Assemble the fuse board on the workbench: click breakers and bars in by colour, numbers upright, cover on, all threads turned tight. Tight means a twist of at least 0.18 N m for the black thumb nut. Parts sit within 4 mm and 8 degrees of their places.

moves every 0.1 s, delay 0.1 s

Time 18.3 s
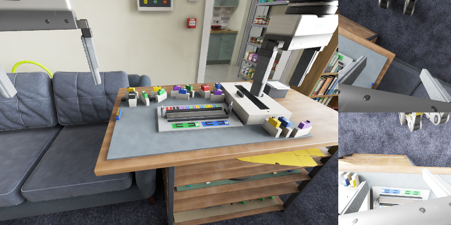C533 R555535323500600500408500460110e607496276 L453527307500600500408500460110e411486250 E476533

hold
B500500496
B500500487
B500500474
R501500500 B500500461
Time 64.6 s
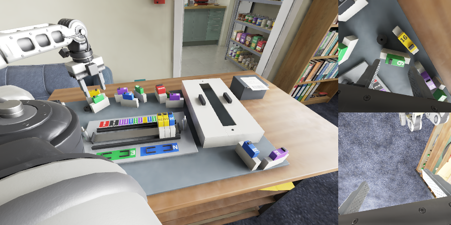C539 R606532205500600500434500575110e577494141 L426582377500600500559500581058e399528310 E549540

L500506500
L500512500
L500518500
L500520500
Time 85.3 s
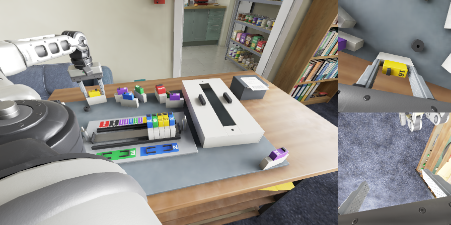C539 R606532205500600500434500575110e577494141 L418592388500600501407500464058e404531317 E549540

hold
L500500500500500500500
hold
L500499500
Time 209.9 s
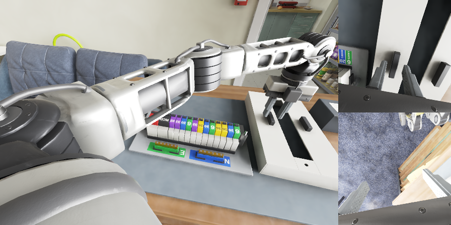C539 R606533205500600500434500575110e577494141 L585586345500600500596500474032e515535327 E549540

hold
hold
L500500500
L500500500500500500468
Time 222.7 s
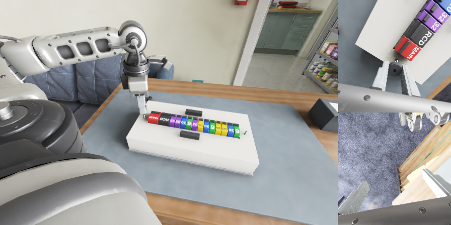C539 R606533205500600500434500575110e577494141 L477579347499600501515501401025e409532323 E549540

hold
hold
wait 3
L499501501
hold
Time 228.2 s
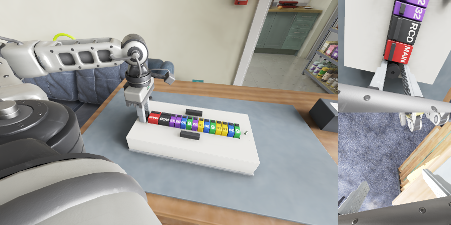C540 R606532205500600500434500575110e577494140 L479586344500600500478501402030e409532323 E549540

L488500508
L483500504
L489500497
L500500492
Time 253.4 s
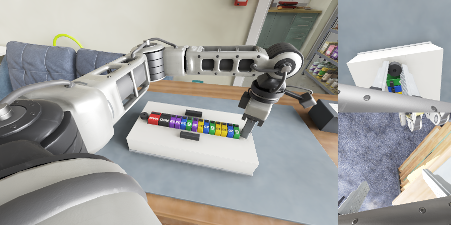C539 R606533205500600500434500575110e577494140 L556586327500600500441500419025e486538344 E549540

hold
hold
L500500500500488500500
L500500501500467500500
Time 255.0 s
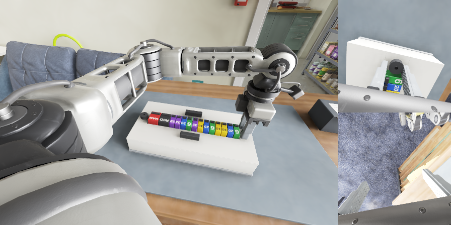C539 R606533205500600500434500575110e577494140 L554587327500600499478499402030e484539344 E549540

L516500495
L512500503
L501499508
L488500508
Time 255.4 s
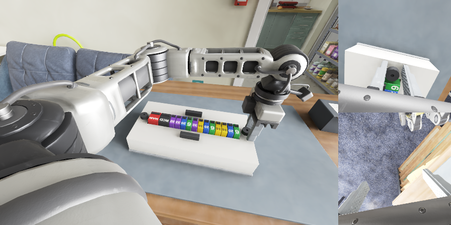C539 R606533205500600500434500575110e577494141 L559587326500600499478499402030e489539343 E549540

L483500504
L488500497
L500499492
L513499491
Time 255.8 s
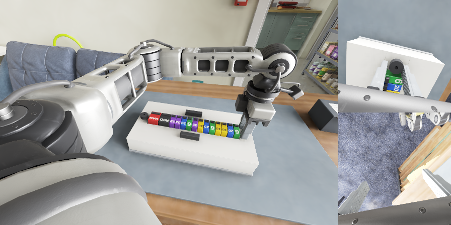C540 R606533205500600500434500575110e577494140 L554587327500600499478499402030e484539344 E549540

L516499496
L511499502500501500500
L501499508
L488500509
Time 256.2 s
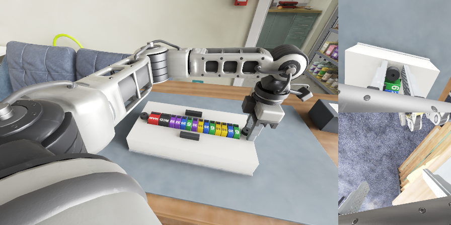C539 R606533205500600500434500575110e577494140 L558587326500600500478500403030e489539343 E549540

L484500504e485498505
L488500497e491498503
L500500491e501498500
L512501491
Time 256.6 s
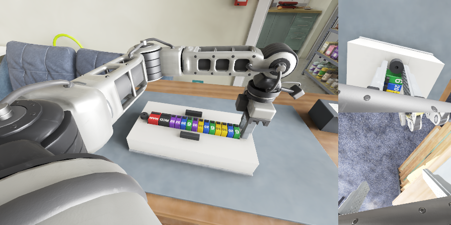C540 R606533205500600500434500575110e577494140 L554586327500600500478500403030e484539344 E549540

L517500496
L512500503
L500500507
L488500508
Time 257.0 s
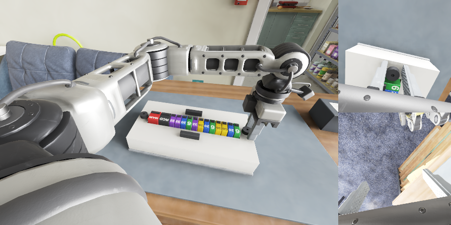C539 R606533205500600500434500575110e577494141 L559586326500600500478500403030e489538343 E549540

L484500504
L488500498
L499500492
L512500491
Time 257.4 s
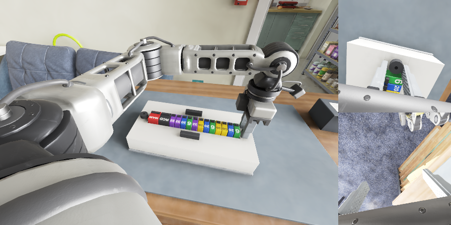C539 R606533205500600500434500575110e577494141 L554586327500600500478500403030e484538344 E549540

L517500495
L512499502
L500499508
L487500509
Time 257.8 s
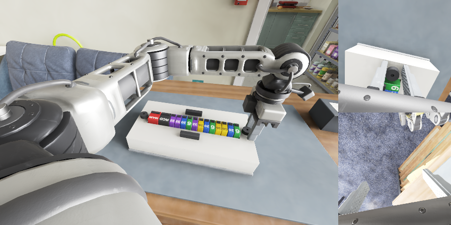C539 R606533205500600500434500575110e577494141 L559586326500600500478500403030e489538343 E549540

L484500504
L489500497
L500500492
L512500491
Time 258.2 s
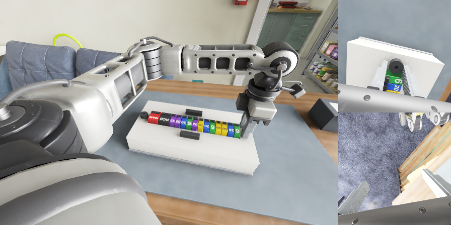C540 R606533205500600500434500575110e577494140 L554586327500600500478500403030e484538344 E549540

L516500496
L512500502
L500500507
L488500508
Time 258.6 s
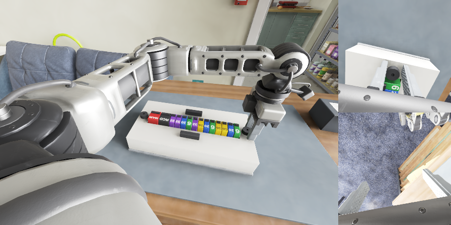C539 R606533205500600500434500575110e577494141 L559586326500600500478500403030e489538343 E549540

L484500504
L489500497
L500500491
L512500491
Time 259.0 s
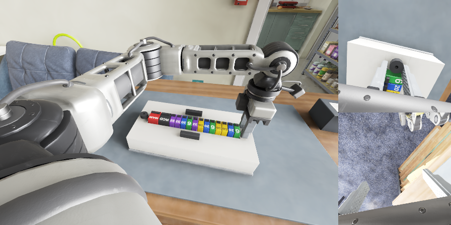C540 R606533205500600500434500575110e577494140 L554586327500600500478500403030e484538344 E549540

L517500496
L512500503
L500500507
L488500508
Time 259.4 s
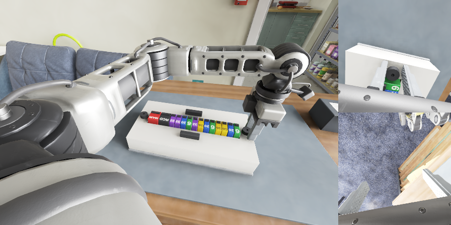C539 R606533205500600500434500575110e577494141 L559586326500600500478500403030e489538343 E549540

L484500503
L488500497
L499500492
L512500492
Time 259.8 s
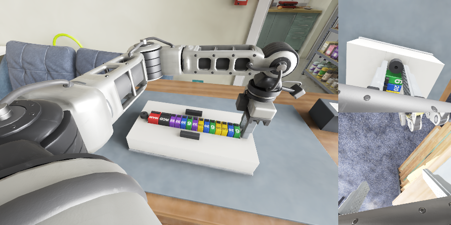C540 R606533205500600500434500575110e577494140 L554586327500600500478500403030e484538344 E549540

L517500495
L512500503
L500500508
L487500509
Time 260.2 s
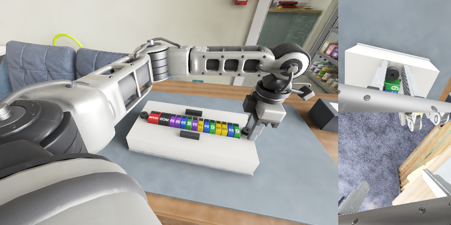C539 R606533205500600500434500575110e577494141 L558586326500600500478500403030e489538343 E549540

L484500504
L489499497
L500499492
L512500491
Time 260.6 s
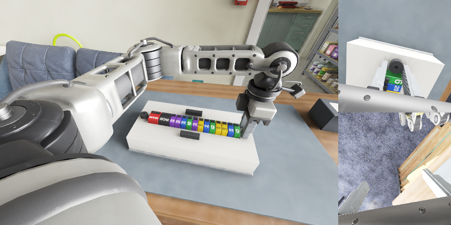C539 R606533205500600500434500575110e577494141 L555586328500600499478500403030e484538344 E549540

L516500496
L511500502
L500500508
L488500508
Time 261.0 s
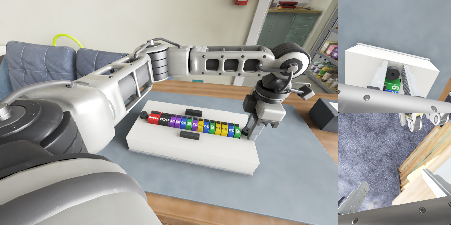C539 R606533205500600500434500575110e577494141 L559586326500600500478500403030e489538343 E549540

L487500505
L496500499
L503500497
hold
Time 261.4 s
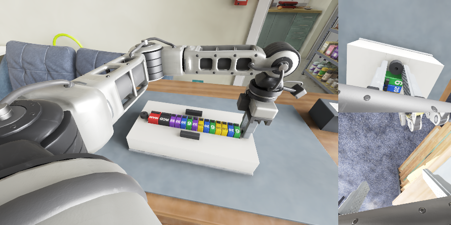C539 R606533205500600500434500575110e577494141 L555586327500600499478500403030e486538344 E549540

hold
hold
L495500498
L493500496
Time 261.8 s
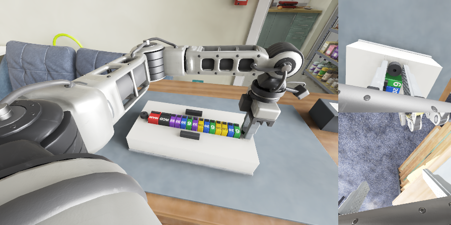C539 R606533205500600500434500575110e577494141 L556586327500600500478500403030e486538344 E549540

L502500495
L513500494
L514500499
L506500506
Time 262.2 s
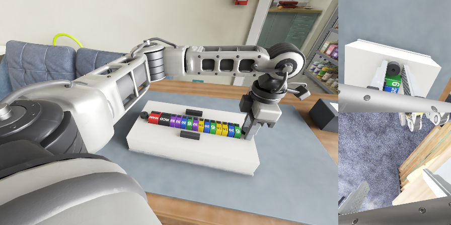C540 R606533205500600500434500575110e577494140 L557586326500600500478500402031e488538343 E549540

L493500509
L485500506
L486500500
L492500495
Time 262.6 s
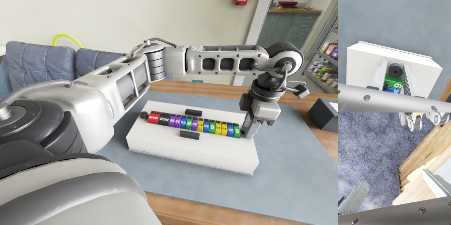C539 R606533205500600500434500575110e577494141 L556586328501600499477499403031e486538344 E549540

L505500491
L516500493
L516500498
L509500505
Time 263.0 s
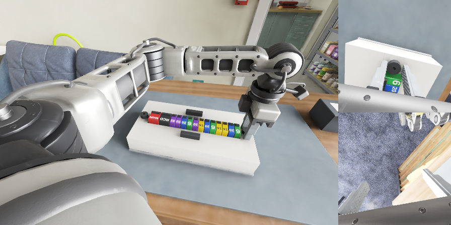C540 R606532205500600500434500575110e577494140 L557586326500600500478500402030e487538343 E549540

L495500508
L485500506
L482500502
L490500495
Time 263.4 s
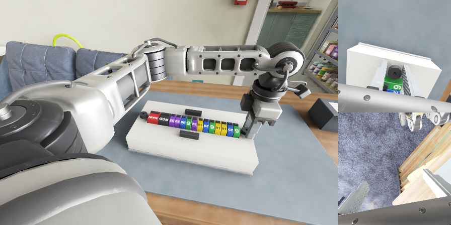C539 R606533205500600500434500575110e577494141 L556586327501600499478499403030e486539344 E549540

L505500491e507497498
L516500493e516497495
L517500498e513497496
L509500505
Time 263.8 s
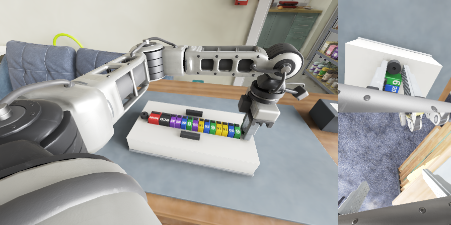C540 R606533205500600500434500575110e577494140 L555586326500600500478500402031e487538343 E549540

L494500509
L485499507
L487500503
L497500499501497501500
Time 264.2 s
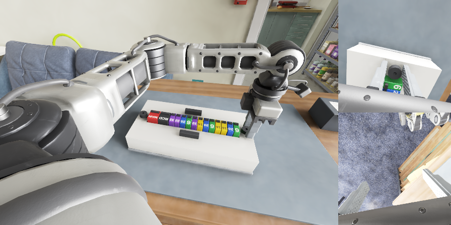C539 R606532205500600500434500575110e576494141 L556585328501600499478499403031e486537344 E549540

L502501497500478501500
L502500498500460500500
L500500500500469500500
L500500500500488500500
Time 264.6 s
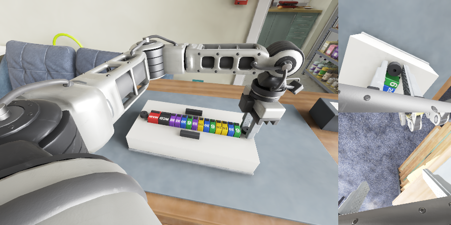C539 R606532205500600500434500575110e577494141 L556585327500600500508500400030e486537344 E549540

hold
L500500500500500500483
L500500500
hold
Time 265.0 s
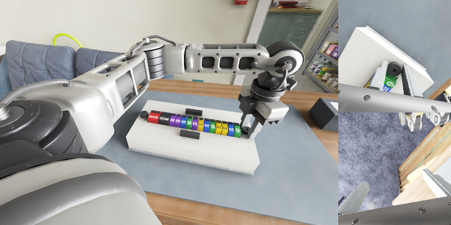C539 R606532205500600500434500575110e577494141 L556585327500600500518500402030e486537344 E549540

hold
hold
hold
L500500500500503500500
L500500500500515500500
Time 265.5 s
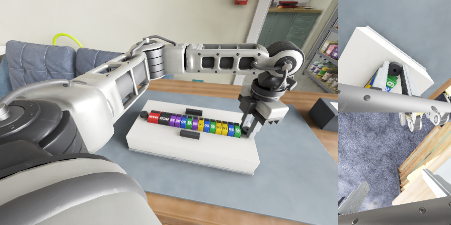C539 R606532205500600500434500575110e577494141 L556585327500600500518500402025e486537344 E549540

L500500500500530500500
L500500500500537500500
L500500500500539500500
L500500500500539500500
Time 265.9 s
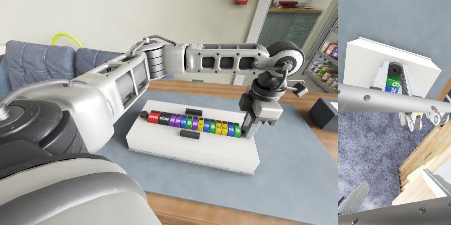C539 R606532205500600500434500575110e577494141 L556585327500600500478500403025e486537344 E549540

L500500500500537500500
L500500500500524500500
L500500500500511500500
hold
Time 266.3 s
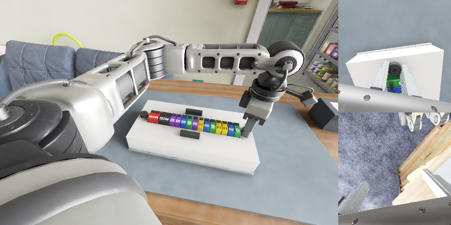C539 R606532205500600500434500575110e577494141 L556585327500600500442500418024e486537344 E549540

hold
L500500500500503500510
L500500500500502500507
hold
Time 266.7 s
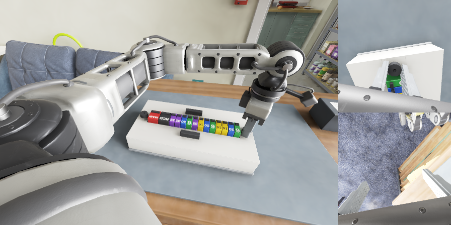C539 R606532205500600500434500575110e577494141 L556585327500600500441500419034e486537344 E549540

hold
L500499500
L500493500
L500485500
L498474498
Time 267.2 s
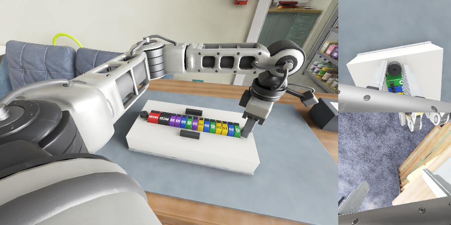C539 R606532205500600500434500575110e577494141 L556584327500600500440500420031e486537344 E549540

L494466496500500500540
L484464491500500500540
L476466487500500500540e483479504
L473470485500500500539e481474503
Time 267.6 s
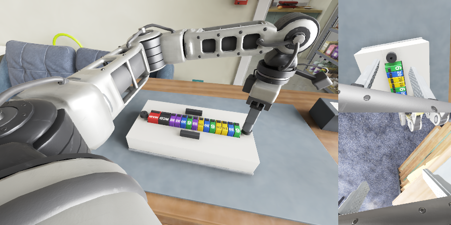C539 R606532205500600500434500575110e577494141 L553571325500600500440500420071e485531344 E549540

L474476485e482479502
L480484488e486486501
L487489493e489486500
L494494497
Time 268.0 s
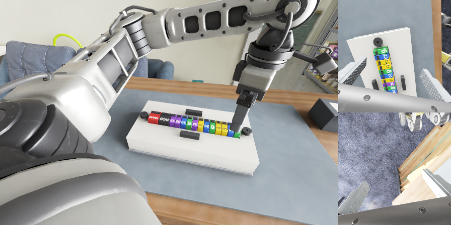C539 R606533205500600500434500575110e577494141 L543561319501600500440500420110e477523345 E549540

hold
hold
hold
hold
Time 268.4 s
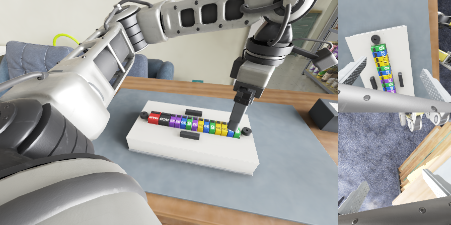C539 R606533205500600500434500575110e577494141 L541560318500600500440500420110e476521345 E549540

hold
hold
hold
hold
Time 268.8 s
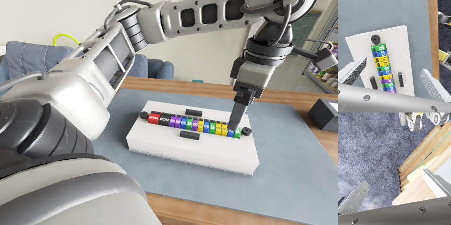C539 R606533205500600500434500575110e577494141 L541560318500600500440500420110e476521345 E549540

hold
hold
hold
hold
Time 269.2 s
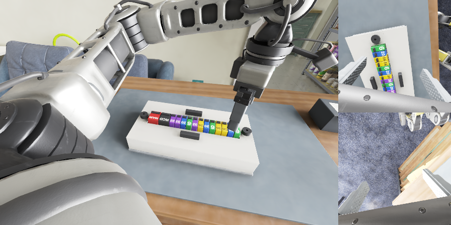C539 R606533205500600500434500575110e577494141 L541560318500600500440500420110e476521345 E549540

done
